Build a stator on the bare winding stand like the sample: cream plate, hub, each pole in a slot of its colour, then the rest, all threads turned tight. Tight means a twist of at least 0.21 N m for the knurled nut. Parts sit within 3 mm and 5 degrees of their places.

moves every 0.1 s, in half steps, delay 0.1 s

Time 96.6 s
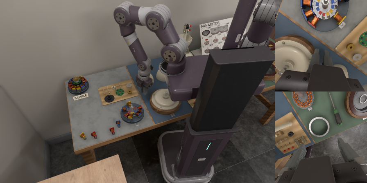C547 R672681490500600501600500508094e655560466 L511719456499600499427500568015e490596464

L578500601504506499500
L588500594504506499500
L598500591502506499500
L601498588502506499500
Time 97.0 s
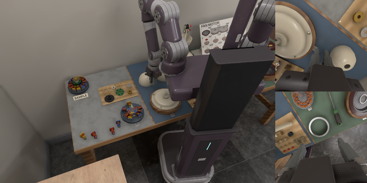C547 R672681490500600500600500508094e655560466 L527719477499600500430499571015e517594491

L603498587501506497500
L603500587501506497500
L601500588501506497500
L595500583501506497500
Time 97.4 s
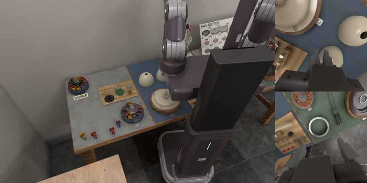C547 R672681490500600500600500508094e655560466 L549719496498600500433499574015e547592499

L588500580501506497500
L570504564501506497500
L548508546
L534512535502502499500
